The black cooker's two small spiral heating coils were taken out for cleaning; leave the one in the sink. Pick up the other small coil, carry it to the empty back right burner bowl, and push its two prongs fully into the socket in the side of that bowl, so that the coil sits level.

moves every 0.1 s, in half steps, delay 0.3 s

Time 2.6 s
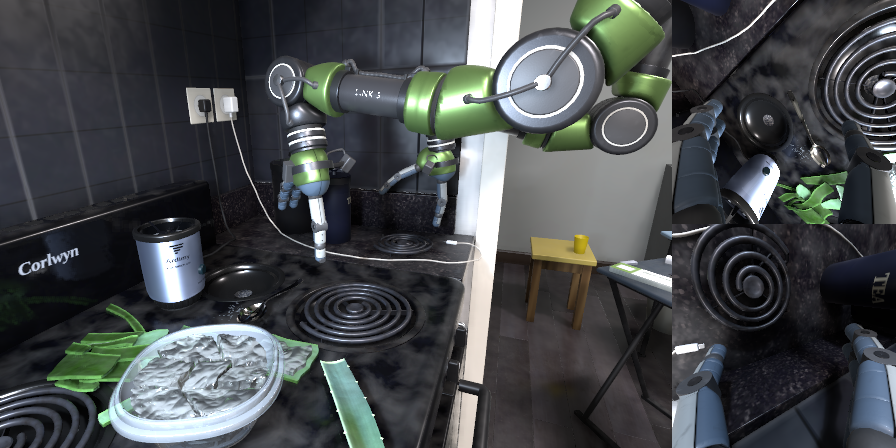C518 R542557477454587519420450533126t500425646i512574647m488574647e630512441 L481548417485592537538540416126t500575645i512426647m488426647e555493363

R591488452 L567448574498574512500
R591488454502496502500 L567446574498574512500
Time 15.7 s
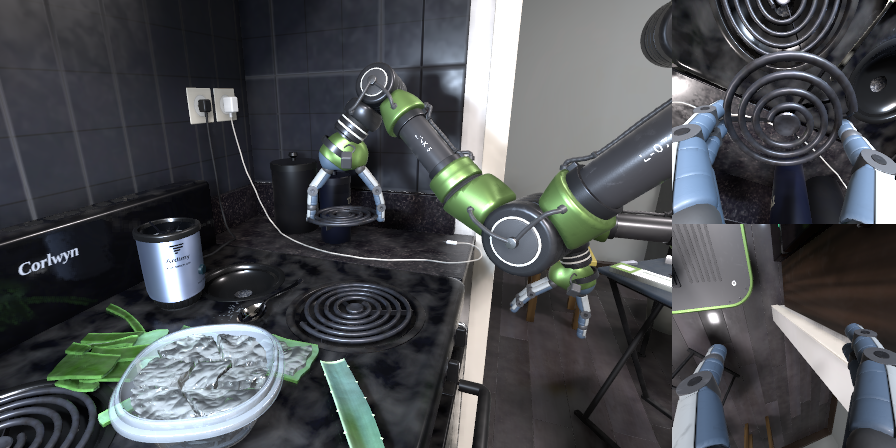C518 R614619447473596511412471537126t500425646i512574647m488574647e693553415 L498549433501600499400501505118t500568646i512433647m488433647e563542379

L387544483503502494500
L387544483501502494500
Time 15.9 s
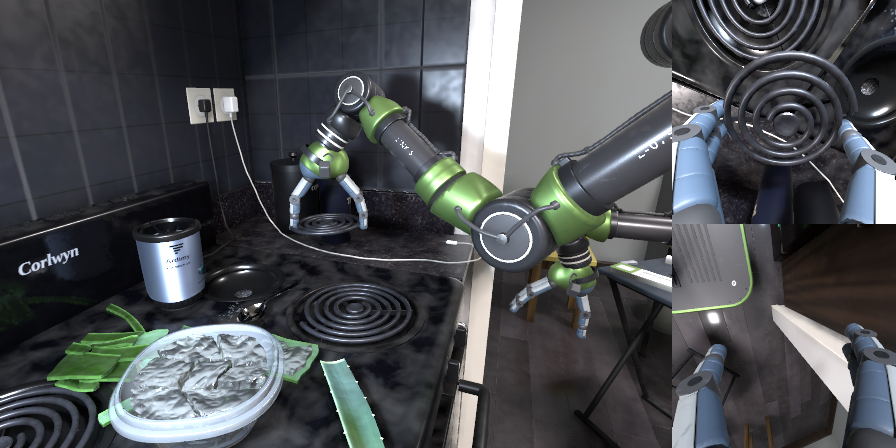C518 R614619447473596511412471537126t500425646i512574647m488574647e693553415 L488553432504600499400504506118t500568646i512433647m488433647e559540378

L391544483501502494500
L399546484503504494500
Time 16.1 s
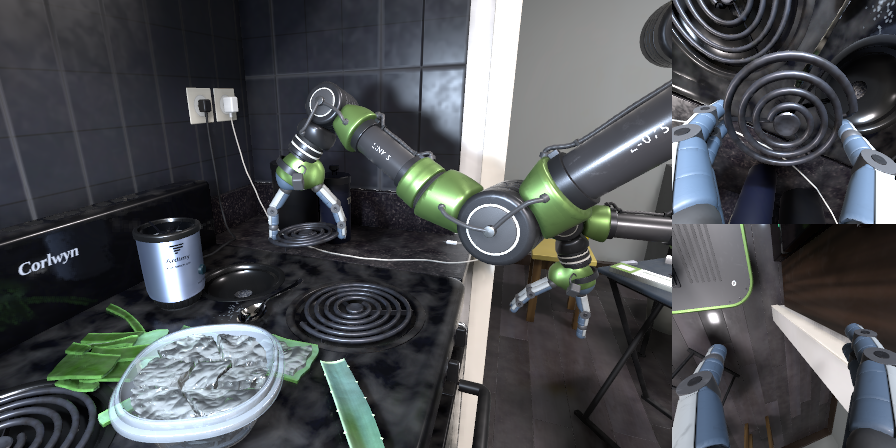C518 R614619447473596511412471537126t500425646i512574647m488574647e693553415 L478558430507600500400507506118t500568646i512433647m488433647e553537378

L419548489
L441548492
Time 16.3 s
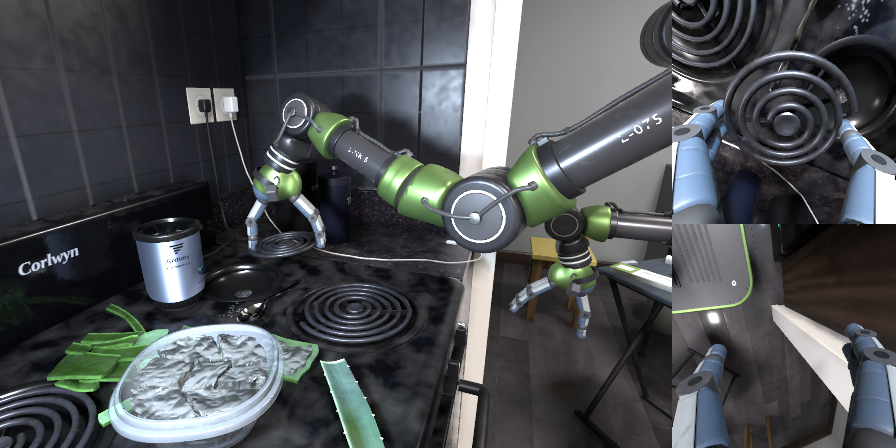C518 R614619447473596511412471537126t500425646i512574647m488574647e693552415 L468562429509600500401509507118t500568646i512433647m488433647e547532377

L464544495
L478538497
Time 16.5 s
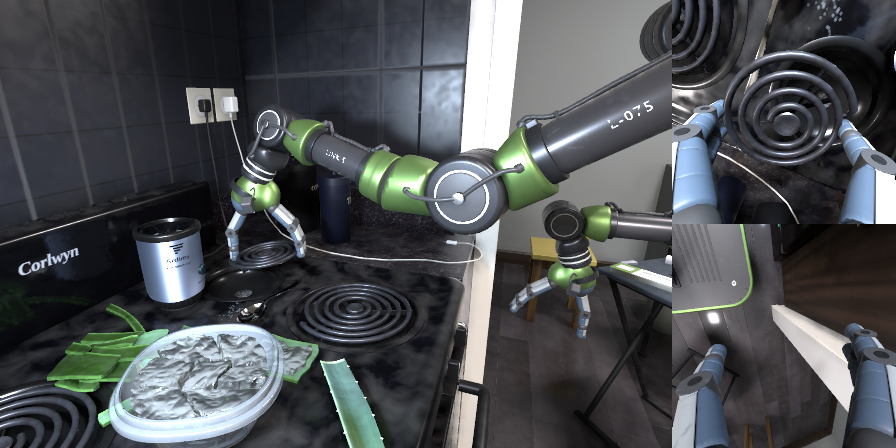C518 R614619447473596511412471537126t500425646i512574647m488574647e693552415 L459567428512599500401512508118t500568646i512433647m488433647e541526377

L488530500
L492522501500500500500
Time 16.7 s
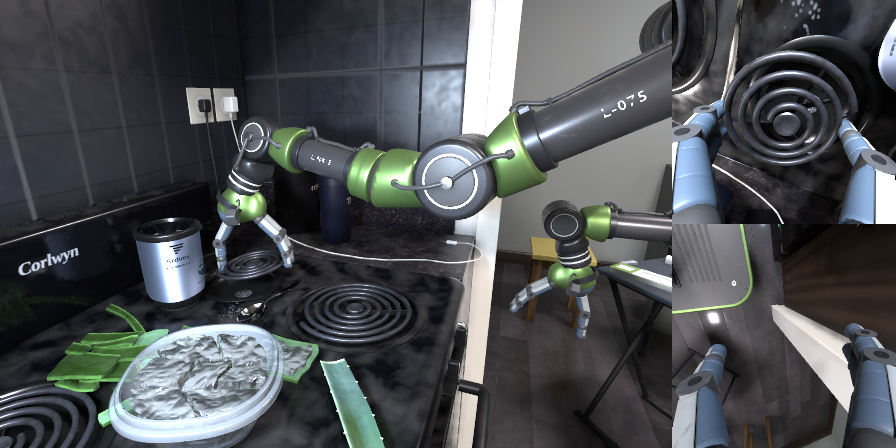C518 R614619447473596511412471537126t500425646i512574647m488574647e693552415 L454571427512599500401512509118t500568646i512433647m488433647e537521377

L496512499
hold
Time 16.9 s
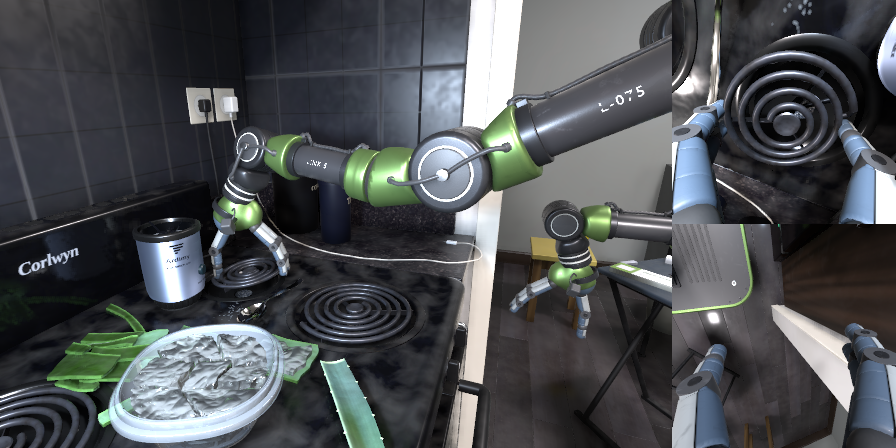C518 R614619447473596511412471537126t500425646i512574647m488574647e693552415 L452575427512599501401512509118t500568646i512433647m488433647e535518377

hold
hold
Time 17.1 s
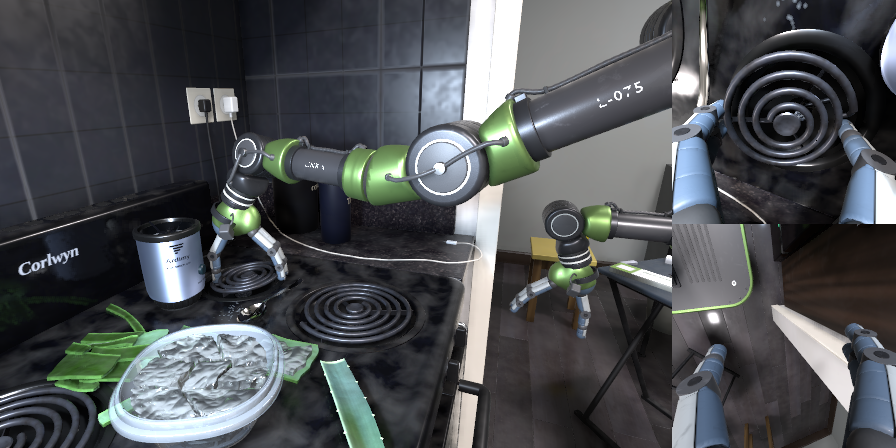C518 R614619447473596511412471537126t500425646i512574647m488574647e693552415 L451577427512599501401512509118t500568646i512433647m488433647e534516378

hold
Lt500489503i500513503m500509502
